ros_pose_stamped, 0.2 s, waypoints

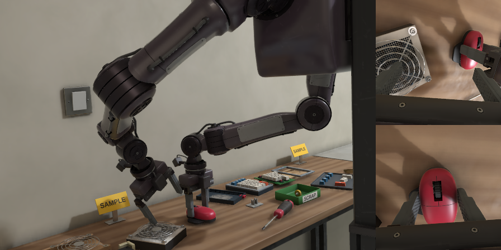R 439 -47 29, 0 0 -100, -10 -100 0, 57. L 444 94 89, -5 -50 -87, -10 -86 50, 110. Base. Camera -303 907 459, 62 -78 -13, -79 -62 -7
right_pose: {position: {x: 0.4388, y: -0.0467, z: 0.0293}, orientation: {x: -0.999, y: 0.048, z: 0.002, w: 0.002}}
right_gripper: {position: 0.0569}
left_pose: {position: {x: 0.4444, y: 0.0940, z: 0.0893}, orientation: {x: 0.964, y: -0.057, z: -0.013, w: 0.258}}
left_gripper: {position: 0.1100}
base: {forward: 0.0000, left: 0.0000, turn_left: 0.000}

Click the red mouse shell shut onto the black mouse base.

right_pose: {position: {x: 0.4386, y: -0.0468, z: 0.0281}, orientation: {x: -0.999, y: 0.048, z: 0.002, w: 0.002}}
right_gripper: {position: 0.0510}
left_pose: {position: {x: 0.4441, y: 0.0940, z: 0.0893}, orientation: {x: 0.964, y: -0.057, z: -0.013, w: 0.258}}
base: {forward: 0.0000, left: -0.0001, turn_left: 0.000}
